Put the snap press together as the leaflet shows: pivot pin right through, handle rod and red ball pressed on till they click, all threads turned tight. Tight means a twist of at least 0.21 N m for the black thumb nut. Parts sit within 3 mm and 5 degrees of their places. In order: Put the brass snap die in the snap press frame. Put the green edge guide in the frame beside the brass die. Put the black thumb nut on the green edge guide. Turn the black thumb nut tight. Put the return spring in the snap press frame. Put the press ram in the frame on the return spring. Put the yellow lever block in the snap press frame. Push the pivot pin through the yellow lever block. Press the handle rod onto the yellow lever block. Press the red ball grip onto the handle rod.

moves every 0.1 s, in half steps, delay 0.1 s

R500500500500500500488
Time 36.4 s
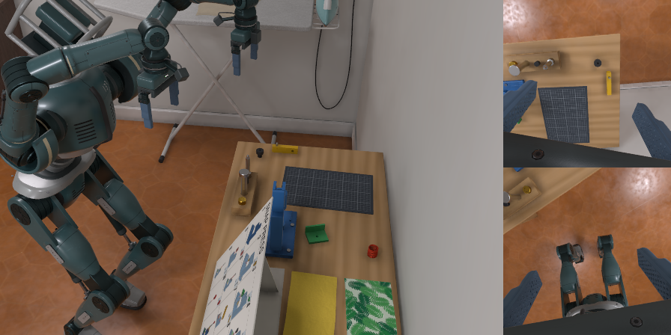C538 R444688549501600500456500410110e375649524 L497700641501600500543500590110e442661690

R512514505500492494500
R528534511502480483482
R540558516504474476500
R545574519503472474484e505516472
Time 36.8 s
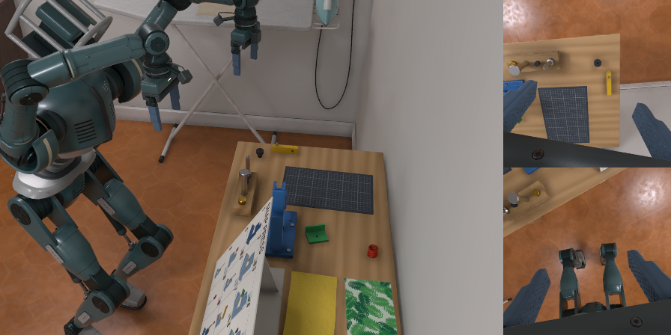C538 R448693551509600501465504406086e376650522 L497700641501600500543500590110e442661690

R544582517503472474500e507518473
R542584517503470474484e508524471
R540582518503470474500e512528470
R540578518503472474485e517528470
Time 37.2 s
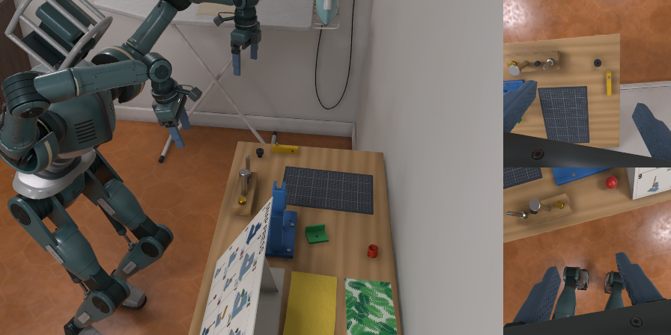C538 R458711555526596507488511401061e377654516 L497700641501600500543500590110e442661690

R538578518503472474500e519528472
R538578518503470474485e520532476
R538580518503470472500e523534479
R538578518503472474500e529536484
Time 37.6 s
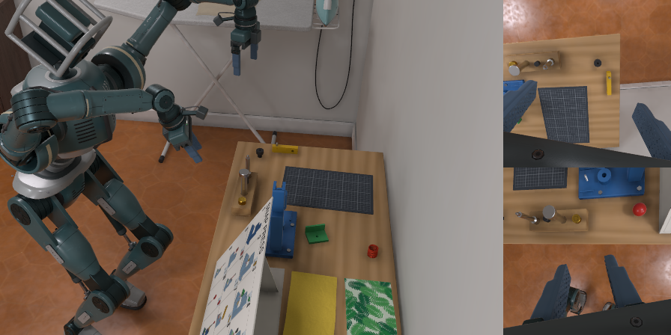C538 R466728559542589516512512401037e382660511 L497700641501600500543500590110e442661690

R538578518503472474500e535550478
R539584520503472474500e541562476
R541586522503472474500e545566481
R544588523503472474500e548576485
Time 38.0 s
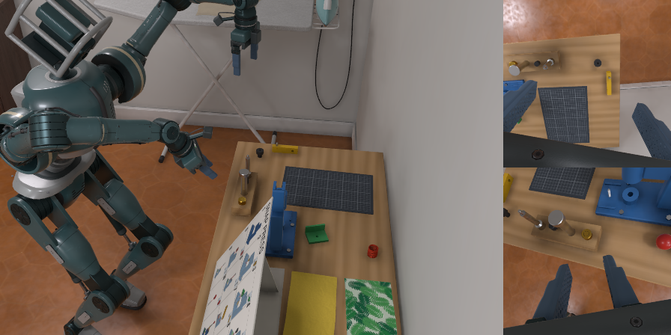C538 R474746563553580528535510407037e390671506 L497700641501600500543500590110e442662690

R546594525503472474500e550582492
R546592525504474476500
R545586527502478479500
R542574526501482481500
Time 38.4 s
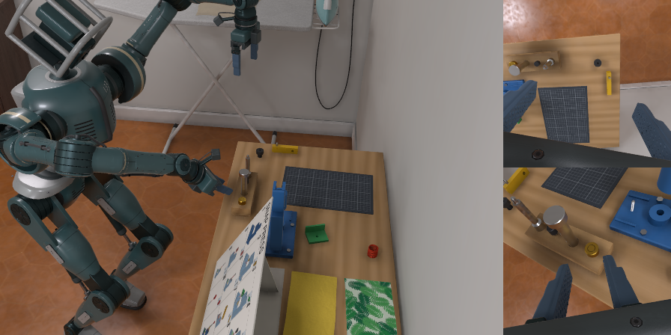C538 R484766569559569542555504416037e400688505 L497700641501600500543500590110e442662690

R531548516501488487500
R516520506
hold
hold
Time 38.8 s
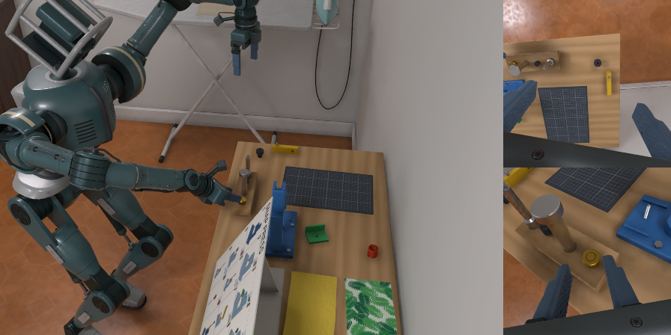C538 R489775572561564547561500421037e406699507 L497700641501600500543500590110e442662690

hold
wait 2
R501498498
hold
hold
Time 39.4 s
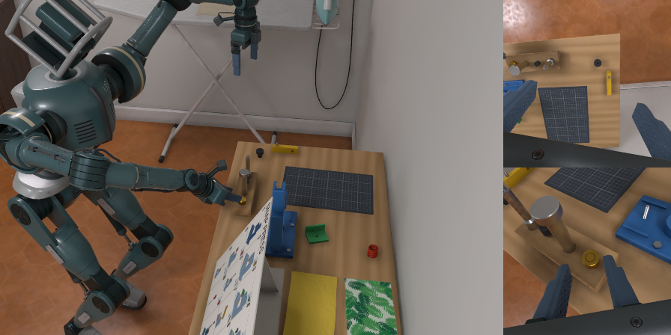C538 R489775572561564546561500420037e406699507 L497700641501600500543500590110e442662690

R500502500
R504508501
R509516504502500499500
R517522510
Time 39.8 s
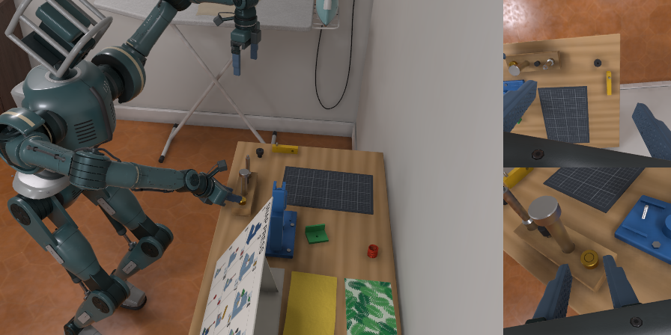C538 R490775571561564546561500420037e407699508 L497700641501600500543500590110e442662690

R521524515
R521524517
R519520516
R513514511
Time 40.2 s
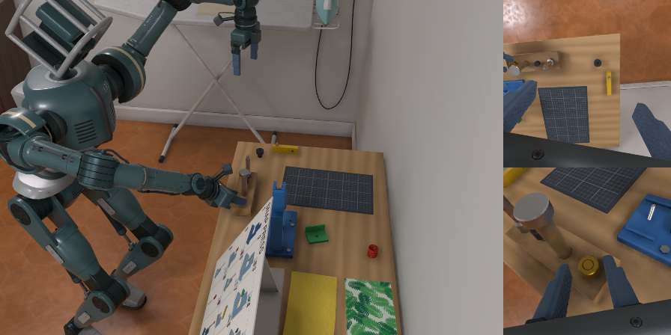C538 R494780574561564547561500420037e410703512 L497700641501600500543500590110e442662690

R510508506
R505506503
R502502501
hold
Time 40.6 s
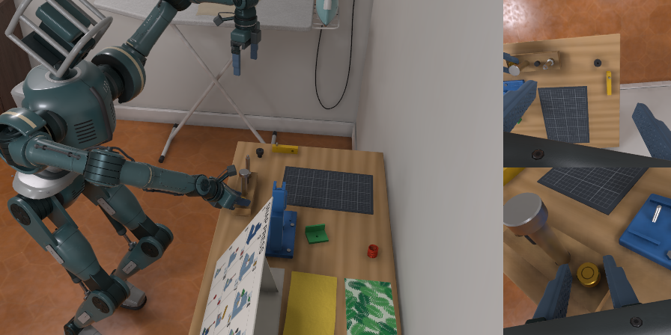C538 R496783576561564547561500420037e413704515 L497700641501600500543500590110e442662690

hold
R500500500500500500463
hold
hold
hold
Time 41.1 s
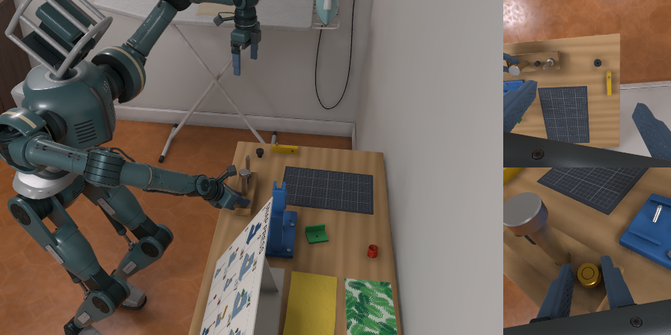C538 R496783576561564547561500420027e413704515 L497700641501600500543500590110e442662690

hold
hold
hold
R500492500
R500484500
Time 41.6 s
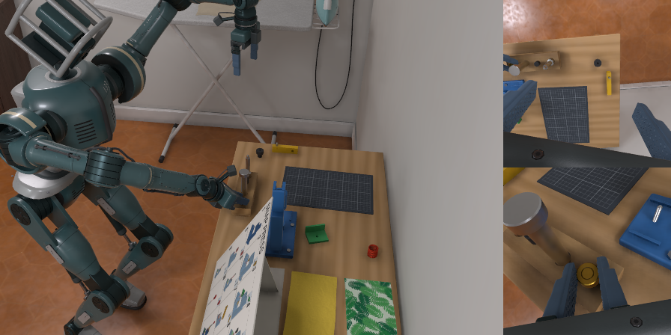C538 R496783576561564547561500420024e413704515 L497700641501600500543500590110e442662690

R500474500
R501470498500502500500
R505464482500508500500e491470496
R509466466500516500500e481498468
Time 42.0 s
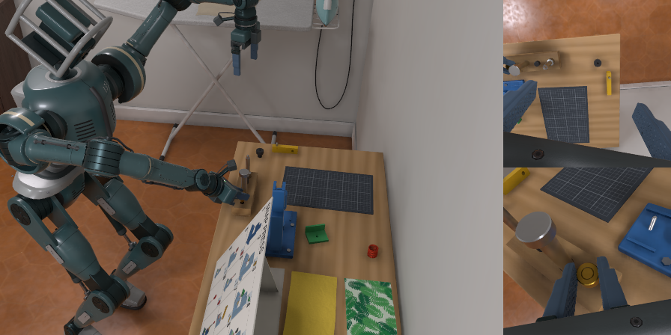C538 R496777575562564546559500420024e412698517 L497700641501600500543500590110e442662690

R523474454500524500500e478534452
R533488447500532500500e487552462
R539498448500534500500e495542481
R544500450500534500500e503534497
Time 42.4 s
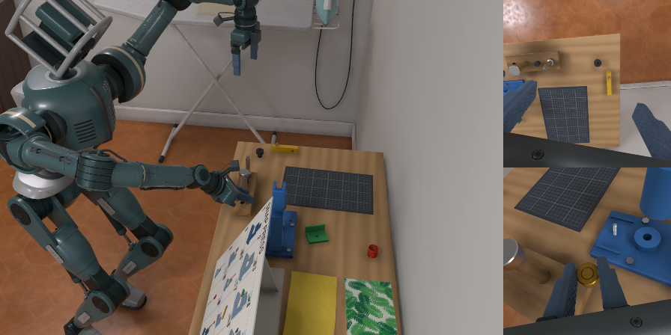C538 R501773565569564533543500410024e409702510 L497700641501600500543500590110e442661690

R549504451500534500500
R551508453500534500500
R558512461500528500500
R557514472500520500500
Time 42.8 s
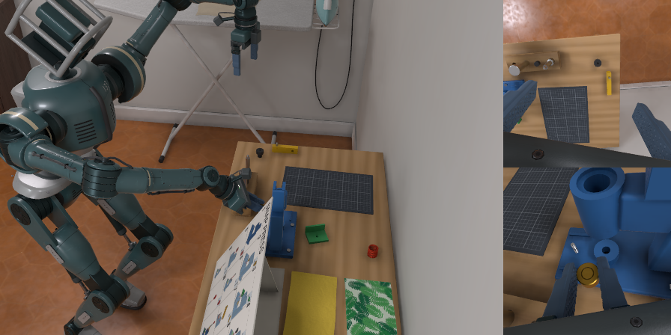C538 R512774555575564515519500402024e411709511 L497700641501600500543500590110e442661690

R536510488
R513504496499502498500
hold
hold
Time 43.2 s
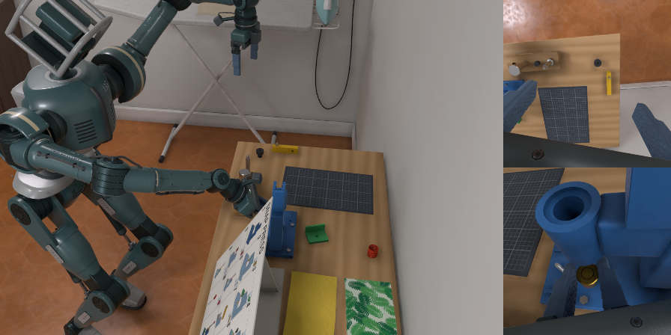C538 R519776552576564510513500401024e414712517 L497700641501600500543500590110e442661690

R518506497501500502500
R534512497499500504500
R527510499499500502500
R509506502
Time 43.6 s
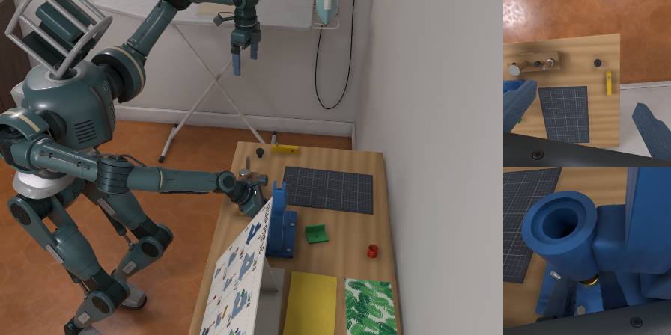C538 R523777552575566510513500401024e416713521 L497700641501600500543500590110e442661690

R500504500
R500506500
R500510500
R500512500
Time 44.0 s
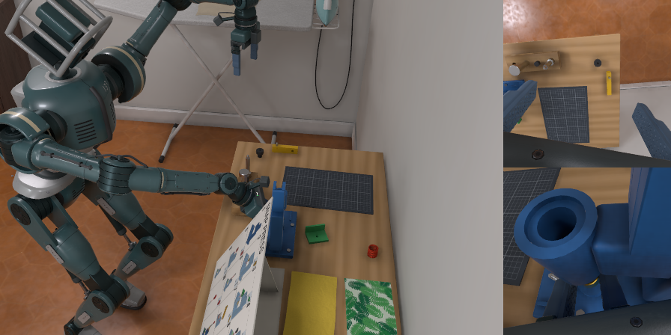C538 R523779552575565510513500401024e417715522 L497700641501600500543500590110e442661690

R500508500
hold
hold
hold
R498504501
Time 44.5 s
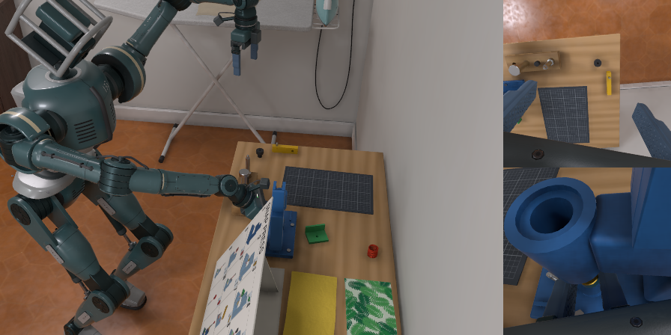C538 R524780552575565510513500401024e417716523 L497700641501600500543500590110e442661690

R498508501
R498510501
R498510499
R498508499
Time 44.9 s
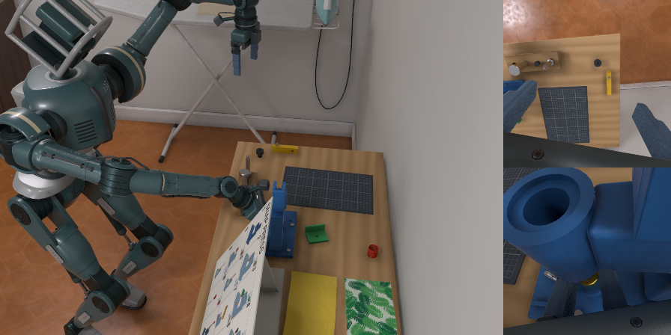C538 R523782552575565510513500401024e417717523 L497700641501600500543500590110e442661690

R498506499500500500510
hold
hold
hold
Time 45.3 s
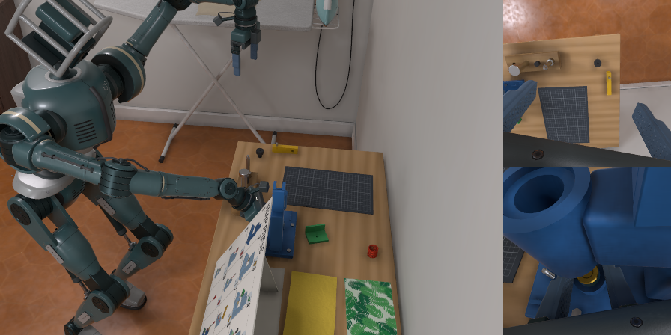C538 R523783552575565510513500401034e417718523 L497700641501600500543500590110e442661690

R498498501 L501500502500500500485
R489490499 L501506510502504501500
R476478496 L503512518504506505472
R463466496 L503520520504506505500
R455462496501500502500 L503524520504506505484
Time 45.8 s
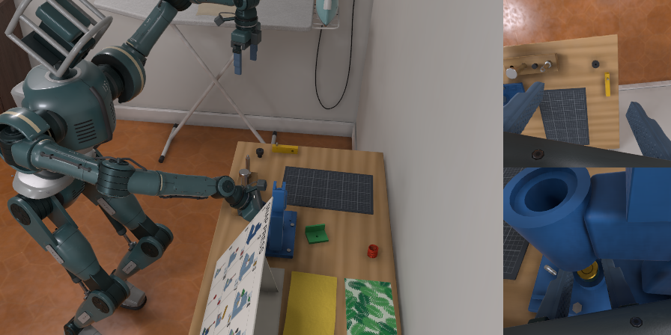C538 R521780551575565510513500401034e416715520 L497701643499600501545499589090e443662691

R449460502502504506500 L503526518503506503500
R442460508501506510500 L504524513503504503500
R433454519502508516500 L502514508
R422450526503512520511
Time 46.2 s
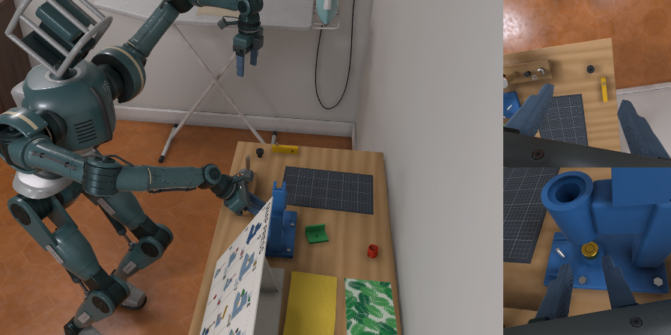C538 R510772552573568508510501401034e410706511 L498706647496600503549499587074e444664693

R415448532503514524500
R412450535503516526500
R413450537504516530500e483438507
R409448540505518532500e485438514 L500500500
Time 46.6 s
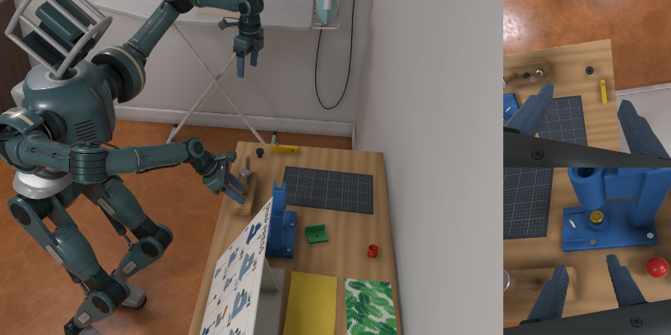C538 R492761558563578503500504400045e406694509 L498707647496600504549499587074e444665693

R409450540505518532500
R409452540505518532500
R408452542505520534500
R406452545505520534500
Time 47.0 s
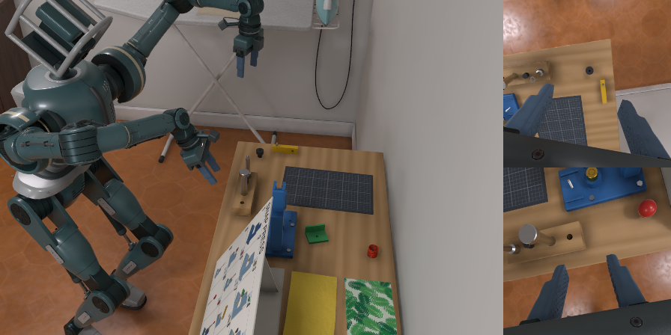C538 R473750566544590499485506401045e402682511 L498707647496600504549499587074e444665693

R408454544505518532500
R408458542504516530500e491464521
R416474540504516528500e495472520
R430492534504514524500e500486516
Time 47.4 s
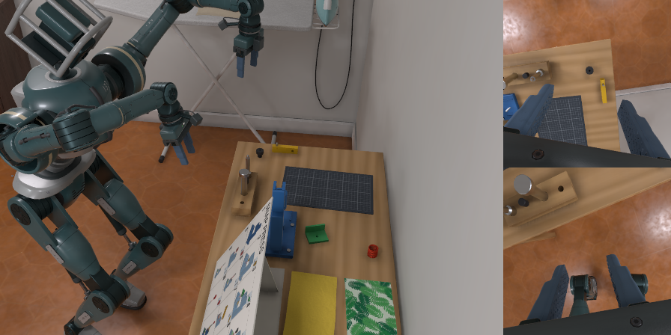C538 R454740575523597498470505405045e400674515 L498707647496600504549499587074e444665693

R460502521502508516500
R488500508
hold
hold
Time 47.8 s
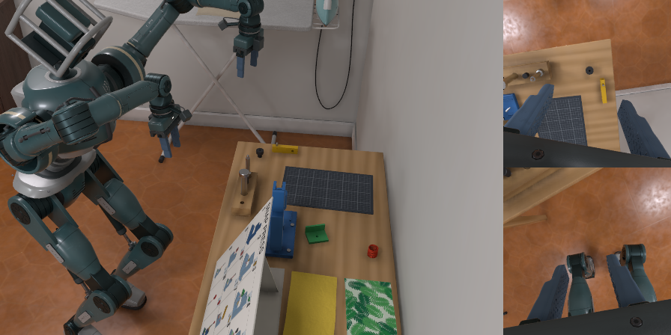C538 R444739580512599498463502407045e400672517 L498707647496600504549499587074e444665693

B501499499
B507495492
B518488479
B530479465
